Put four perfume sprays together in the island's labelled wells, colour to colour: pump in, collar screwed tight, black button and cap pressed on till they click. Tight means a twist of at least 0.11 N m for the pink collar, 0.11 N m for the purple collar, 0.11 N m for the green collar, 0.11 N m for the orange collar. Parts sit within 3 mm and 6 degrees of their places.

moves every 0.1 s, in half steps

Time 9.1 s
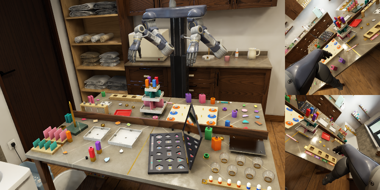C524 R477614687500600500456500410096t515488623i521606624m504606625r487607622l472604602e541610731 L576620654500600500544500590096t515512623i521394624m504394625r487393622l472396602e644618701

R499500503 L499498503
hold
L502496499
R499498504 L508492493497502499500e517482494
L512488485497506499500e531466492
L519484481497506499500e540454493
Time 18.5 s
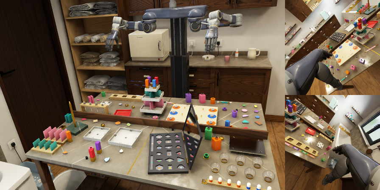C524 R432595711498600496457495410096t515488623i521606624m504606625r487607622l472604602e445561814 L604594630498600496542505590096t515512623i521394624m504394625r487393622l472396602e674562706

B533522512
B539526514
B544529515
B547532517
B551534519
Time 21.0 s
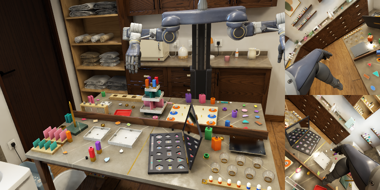C524 R482594561499600496482495402096t515488623i521606624m504606625r487607622l472604602e469561664 L669594527499600495518505598096t515512623i521394624m504394625r487393622l472396602e718562617

hold
hold
hold
hold
hold
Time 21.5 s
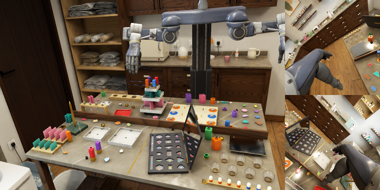C524 R483595560499600496482496402096t515488623i521606624m504606625r487607622l472604602e468561663 L669595526499600496518504598096t515512623i521394624m504394625r487393622l472396602e718562617

hold
hold
Lr500504501
Li501500500m501500500r500524499l501512505
Li502500500m502500500r501558481l505543504
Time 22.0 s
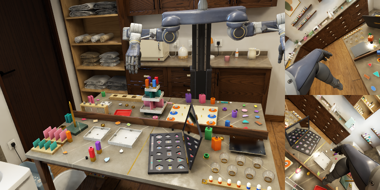C524 R482595560499600496482496402096t515488623i521606624m504606625r487607622l472604602e468561663 L669594526499600496518504598096t515512623i521394624m504394625r487400622l472398603e718562617

Lr502560455l507563481
Li502500500r502540450l505551457
Ll503524457
Lr501501488
Lr501500497l501499491
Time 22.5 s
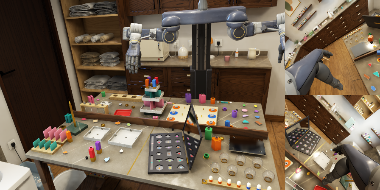C524 R482595560499600496482496402096t515488623i521606624m504606625r487607622l472604602e469561663 L669594526499600496518504598096t515512623i524395624m506394625r490460571l479462563e718562617

L494504500500504500500t500499500i500501500m500502500r501500498l501500498
L476514497500514500500r500500498l501500498
L456526494500524500500i500503501m500501500r500499496l500499498
L441538491500532500500t500498501i500502501m500502500l500500499
L433542490500536500500t500495501i500503501m501500500l500499499e496528456
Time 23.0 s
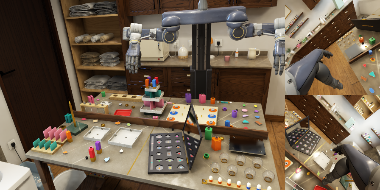C524 R482595560499600496482496402096t515488623i521606624m504606625r487607622l472604602e468561663 L658601524498600496537504593096t515510623i524397625m506396625r490460566l479461560e718566611

L431542490500538500500t500489502i500505501m500503500r500500499l500500499e491526450
L431542492500538500500t500495501i500504500m500505500l500500499e487528447
L431542492498538500500t500499500e483530445
L431542492498538500500t500490501i500504501m500505501r500500499l500500499e481528445
L431542490500538502500t500501500i500500499m500501500r500500501l500500501e479530445
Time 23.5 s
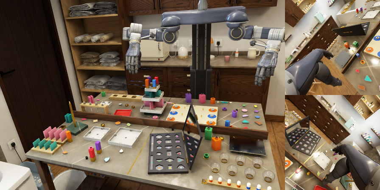C524 R482595560499600496482496402096t515488623i521606624m504606625r487607622l472604602e469561663 L639613521498600497568504573082t515500625i524403626m506402626r490460565l479461559e714573597

L431542490500538502500t500497500i500502500m500502500r499500500l500500501
L431544490500538500500t500484501i499509501m500510500r500500499l500500499
L431542490498536500500t500499499i500504500m500504500r499500500l501500500
L431542492498536500500i500499500m500501500r500500501
L433542492500538500500t501491499i500505500m500506499r500500499l500500499e457522442
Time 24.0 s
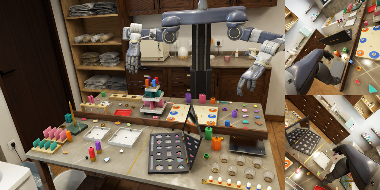C524 R482595560499600496482496402096t515488623i521606624m504606625r487607622l472604602e469561663 L622624518496600498588504548073t515496625i523408626m506407626r490460566l479461560e705582581

L433542490500538500500t500501499i500502499m500502499r501500500l500499500e453518443
L433542490500538502500t500489500i500506500m500507499r500500499l500500499
L431542490500538502500t500505499i500500499m500501500r500500501
L431542490498536500500t500501500i500502500m500503501l500500501
L431542490498536500500l500500501
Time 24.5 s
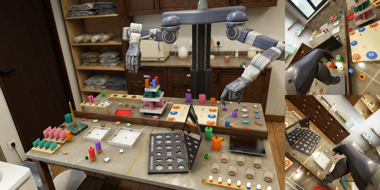C524 R482595560499600496482496402096t515488623i521606624m504606625r487607622l472604602e469561663 L603636514496600500599504514065t515492624i523412625m506413625r490460566l479461559e689589566

L433540490498538500500t500498500i500504500m500503500e425514452
L433540490498538500500t500490500m500504500r500500499l500500499e419510454
L433542488498538500500t500501500i501500500m500501500r499500500l501500500e409510457
L431542490500538500500t500494500i500503500m500504500r500500499e402510463
L433542490500536500500t501480497i499512499m500512498r500499498l500500498e394506468
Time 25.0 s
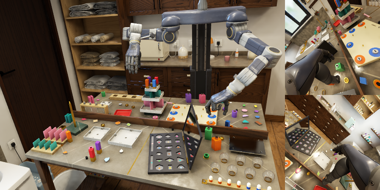C524 R482595560499600496482496402096t515488623i521606624m504606625r487607622l472604602e469561663 L582649511496600502596504474056t515488625i524416626m506417625r490460566l479461559e666592554

L437546489498534500500t500498500i500504500m500503500r500500501l500500501e390504476
L447548491498530502500r500500501l500500501e395504486
L472552498
L494546500498504500500i500499500
L506528500
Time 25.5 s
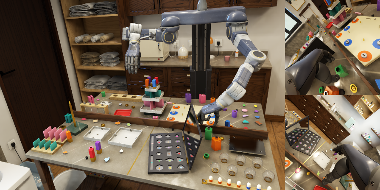C524 R482595560499600496482496402096t515488623i521606624m504606625r487607622l472604602e469561663 L572663509496600502590504458052t515487625i524420626m506420625r490460566l479461560e644595551

hold
L502498502500500500500
hold
hold
hold
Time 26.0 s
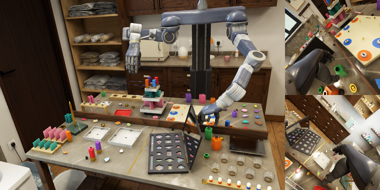C524 R482595560499600496482496402096t515488623i521606624m504606625r487607622l472604602e469561663 L572663509496600502590504457052t515487625i524420625m506420625r490460566l479461560e643595551

hold
L508498502
L510498499
hold
L502498502
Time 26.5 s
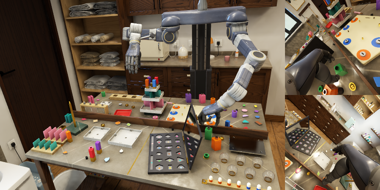C524 R482595560499600496482496402096t515488623i521606624m504606625r487607622l472604602e469561663 L573663509496600502590504458052t515487625i524420625m506420625r490460566l479461560e644595551

hold
hold
L500510504
L498522506500502502500
L498532506
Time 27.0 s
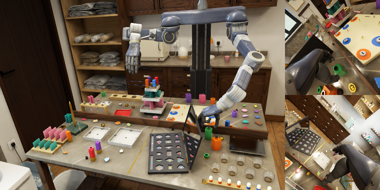C524 R482595560499600496482496402096t515488623i521606624m504606625r487607622l472604602e469561663 L572666509496600502590505457052t515487625i524420625m506420625r490460566l479461560e642596551

L500536504t500495500i500504500m500504500
L502534504t500494500i500505500m500505500
L502528502i500505500m500505500
L502516502t500495500i500505500m500505500
L502504504t500495500i500505500m500505500
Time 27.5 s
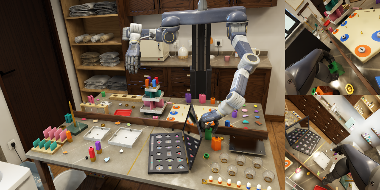C524 R482595560499600496482496402096t515488623i521606624m504606625r487607622l472604602e469561663 L572674509496600502590505457039t515480625i523426625m506426625r490460566l479461560e637599553

Li500505500m500505500
Lt500495500i500505500m500505500
Lt500495500i500505500m500505500
Lt500499500i500503500m500505500
Lt500494498m500502499l500500499
Lt501485496i499506498m500505497r500500497l500500498
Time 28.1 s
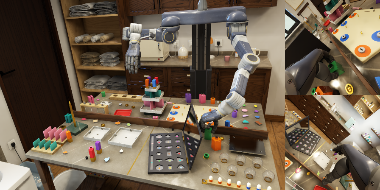C524 R482595560499600496482496402096t515488623i521606624m504606625r487607622l472604602e469561663 L572673509496600502590505457031t515478625i524431626m506432626r490460566l479461560e637599553

Lt502477493i499509497m500508496l501500497
Rr500499500 Lt502477494i499511497m500510497r500500497
Ri501500500m501500500r500480501l501492504 Lm500510497r500500497l501499497
Ri502500500m502500500r501448487l503463506 Lt502479494r500500497
Rr502437457l507439486 Ll500500498
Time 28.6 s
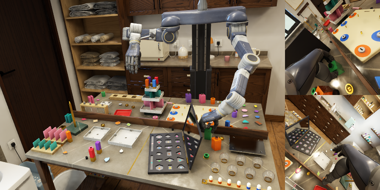C524 R482595560499600496482496402096t515488623i522605624m505606625r488584622l473593607e469561663 L572674509496600502590505457029t515475624i524431625m507431625r490460561l479460556e637599553

Ri502500500r502456447l507445457 Lr500500497l500500498
Rr502484459l505472452
Rr501498486l501496471 Lr500499497l500499498
Rr500500498l500501491
R506500500t500501500i500499500r500501497l500500497 L502494502
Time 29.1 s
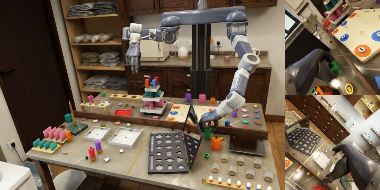C524 R482595560499600496482496402096t515488623i524605624m506606625r490539569l479539562e469561663 L572674509496600502590505457029t515475624i524431625m507431625r490459558l478460553e637599553

R523506487500498500500m500498500r500500498 L502472502r500499498l500499498
R542516470500494500500t500503501i500497501m500496500r500500497l500500499 L504446504
R564524454500492500500 L506428508500496500500e549474487
R577530444500490500500t500505501i500496501m500496500 L509422514500490500500r499498499
R583534437500488500500t500508502i500496501m500498500e489498402 L515432523500482500500
